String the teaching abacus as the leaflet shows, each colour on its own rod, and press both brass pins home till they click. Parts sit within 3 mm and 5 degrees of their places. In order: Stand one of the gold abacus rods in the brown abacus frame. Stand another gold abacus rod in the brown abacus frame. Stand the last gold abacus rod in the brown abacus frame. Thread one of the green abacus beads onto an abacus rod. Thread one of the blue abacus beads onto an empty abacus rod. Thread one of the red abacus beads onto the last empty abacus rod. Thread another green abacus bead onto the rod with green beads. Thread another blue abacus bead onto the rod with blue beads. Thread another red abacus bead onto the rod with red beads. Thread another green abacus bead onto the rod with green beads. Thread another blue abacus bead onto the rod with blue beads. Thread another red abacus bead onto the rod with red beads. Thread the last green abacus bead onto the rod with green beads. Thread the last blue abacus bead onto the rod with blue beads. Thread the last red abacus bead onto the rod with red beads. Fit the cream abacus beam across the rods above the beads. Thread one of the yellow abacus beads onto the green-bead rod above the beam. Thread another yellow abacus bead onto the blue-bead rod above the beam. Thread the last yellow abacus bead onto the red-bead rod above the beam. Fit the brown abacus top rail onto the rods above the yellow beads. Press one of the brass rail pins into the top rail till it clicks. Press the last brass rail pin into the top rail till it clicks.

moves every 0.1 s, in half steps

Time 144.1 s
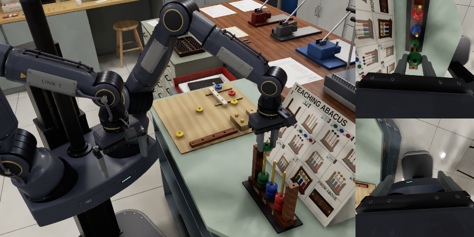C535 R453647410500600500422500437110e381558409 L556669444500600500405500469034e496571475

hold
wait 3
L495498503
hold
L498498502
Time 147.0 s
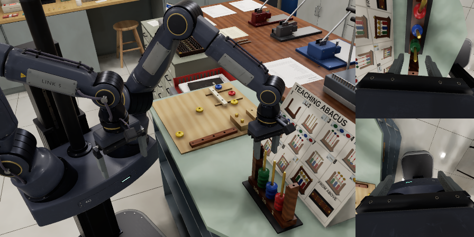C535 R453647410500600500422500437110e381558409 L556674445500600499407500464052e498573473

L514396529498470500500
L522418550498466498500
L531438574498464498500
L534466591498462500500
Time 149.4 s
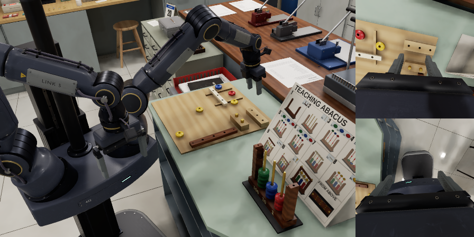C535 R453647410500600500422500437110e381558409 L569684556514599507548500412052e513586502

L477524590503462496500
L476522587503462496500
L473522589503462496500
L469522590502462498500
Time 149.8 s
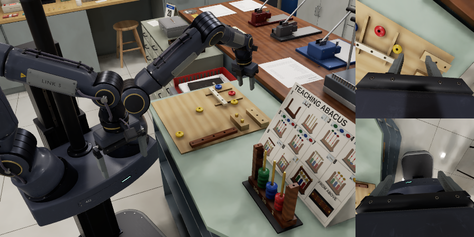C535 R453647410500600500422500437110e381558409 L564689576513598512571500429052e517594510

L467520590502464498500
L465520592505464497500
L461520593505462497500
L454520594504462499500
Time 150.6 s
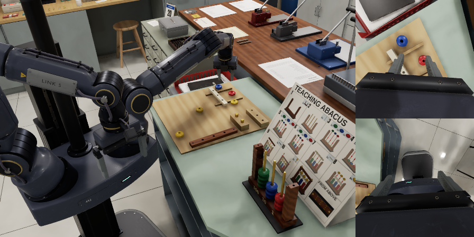C535 R453648410500600500422500437110e381558409 L545699617504597522598501478052e517615532

L445526576502470498500e477554555
L459530550502478498500
L480530525502488498500
L493516507
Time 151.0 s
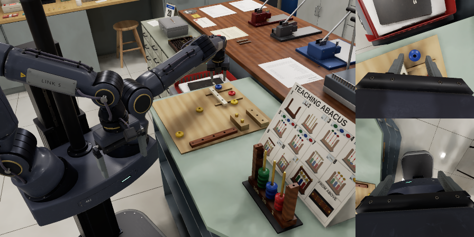C535 R453647410500600500422500437110e381558409 L538706626502597524600500492052e514625541

hold
L498498500
hold
L500502500
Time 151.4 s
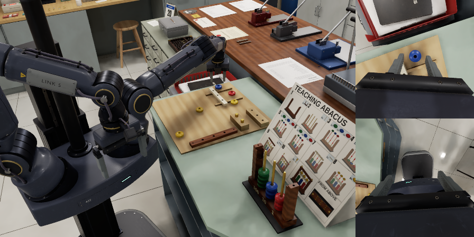C535 R453647410500600500422500437110e381558409 L538706626502597524600500492052e514625541

L500518498
L500536498
L500542498
L498536498500500500460
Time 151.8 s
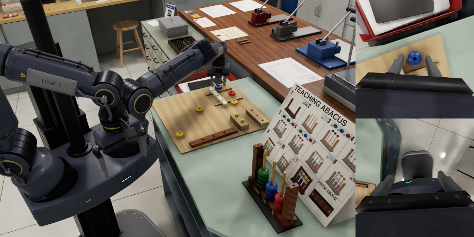C535 R453647411500600500422500437110e381558409 L538714626502597524600500492052e514629542

L498522498500500500460
L498508500500500500460
hold
L498498498500500500460
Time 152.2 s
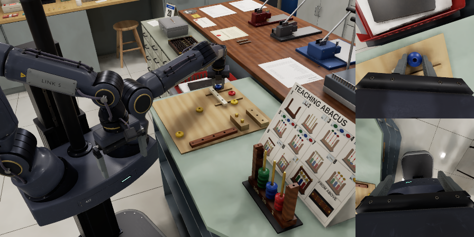C535 R453647410500600500422500437110e381558409 L538716626502597524600500492035e514631542

L498498498500500500490
L500498498500500500490
L498498500500500500490
hold
hold
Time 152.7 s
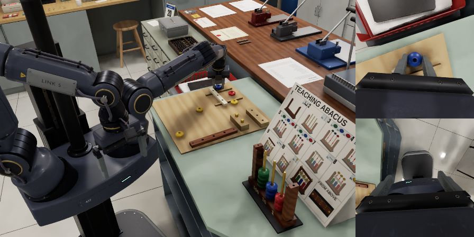C535 R453647410500600500422500437110e381558409 L538716626501597524600501492035e514631542

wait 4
L500500498
hold
hold
hold
L498480498
L501462494500502498500
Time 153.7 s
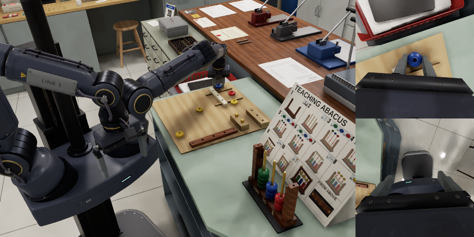C535 R453647411500600500422500437110e381558409 L539713626502597524600500491035e514630542

L506452475500510500500
L513454447500520500500
L520460424500528500500
L523464407500534500500
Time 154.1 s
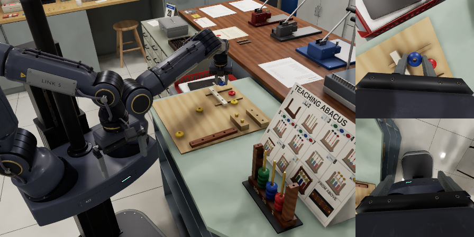C535 R453647410500600500422500437110e381558409 L542704613506597524597500475035e517616533

L524468401500536502500e511428431
L522472404500536502500e504436438
L519476408500536500500e495440446
L519476408498536500500
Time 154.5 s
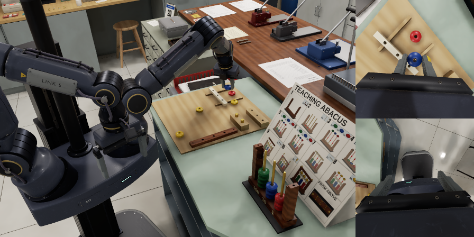C535 R453648410500600500422500437110e381558409 L547699592512597521586500449035e518601519

L519476408498536500500
L516478411500536500500
L514478411500536500500
L514478411500536500500
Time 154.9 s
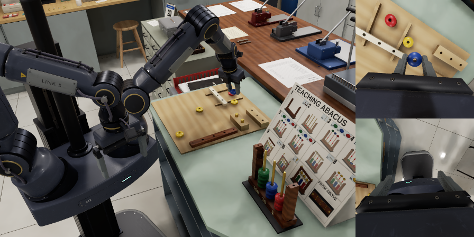C535 R453647410500600500422500437110e381558409 L552694572518597517569500427035e513588510

L514480413500536502500
L514480415500536502500
L512478417498536500500
L510478416498538500500
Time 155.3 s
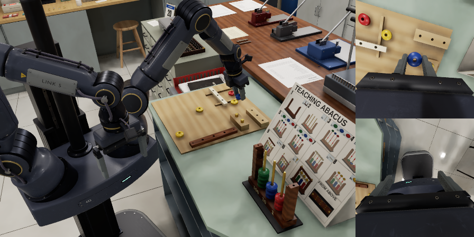C535 R453647410500600500422500437110e381558409 L555690554521597511546500411035e507580504

L510480414500538500500
L510480414500536500500
L507478418500536500500
L507478418498538500500
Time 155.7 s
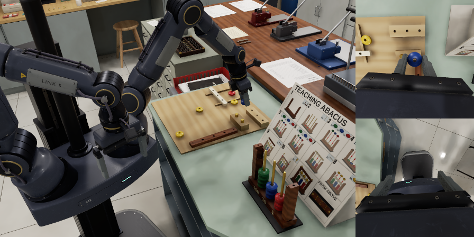C535 R453647410500600500422500437110e381558409 L557686535524597505519501402035e500573500

L507480418498536500500
L507480418500536500500
L506478416500536500500
L504478415500536500500
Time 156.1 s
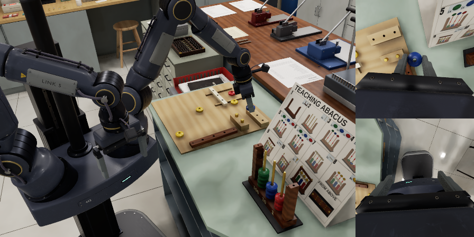C535 R453647410500600500422500437110e381558409 L559682519524597499495500400035e494569498

L504480415500536500500
L504478415498538500500
L504478415498538500500
L502478415500536500500
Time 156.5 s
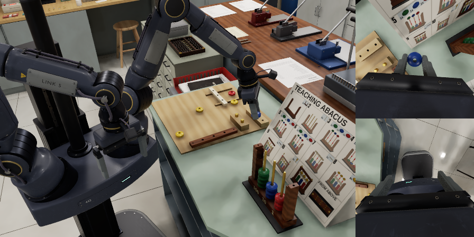C535 R453647410500600500422500437110e381558409 L561677498522597491464500407035e491567496

L502478413500536500500
L500476411498536500500
L498476413498536500500
L498476411500538500500
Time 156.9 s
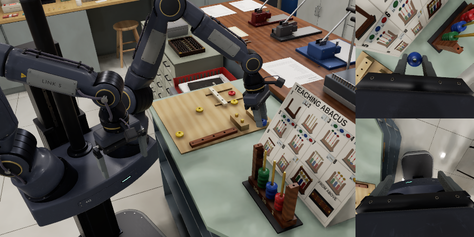C535 R453647410500600500422500437110e381558409 L561673479519597485440500420035e489566494

L498478411500536500500
L497478406500536500500e506500473
L495478404500536500500
L494478400498538500500
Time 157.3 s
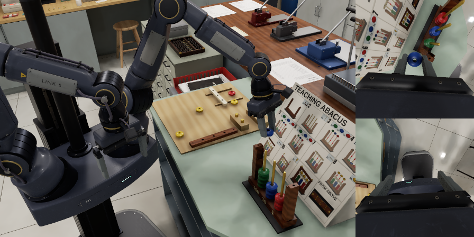C535 R453647410500600500422500437110e381558409 L561668458514597481420500440035e491566489

L494480400498536500500
L494482400498534500500
L491490403500532500500
L491500416500528500500
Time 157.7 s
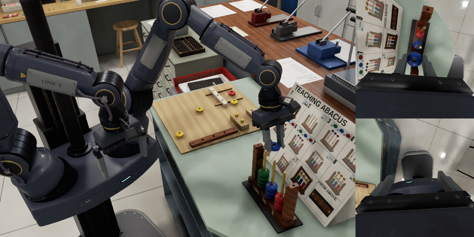C535 R453647410500600500422500437110e381558409 L560666436509597478407500462035e495569482

L493512446498518498500
L494520475498510500500
L495514493
L498504500500502500500
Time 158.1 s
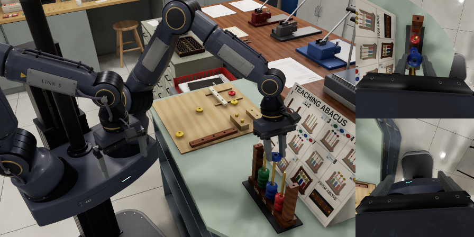C535 R453647410500600500422500437110e381558409 L560669431507597477405499469035e498571478

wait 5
L496498501
hold
hold
hold
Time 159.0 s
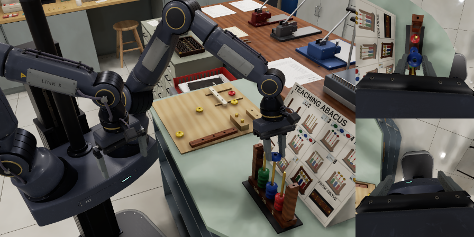C535 R453647410500600500422500437110e381558409 L560669431507597477405500469035e497571478

L498508500
L498518500
L498524502
L498528502
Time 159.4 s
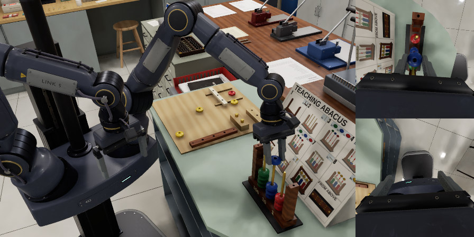C535 R453647410500600500422500437110e381558409 L560673431507597477405500469035e499572477

L496542501
L496556499
L498564500
L498564502
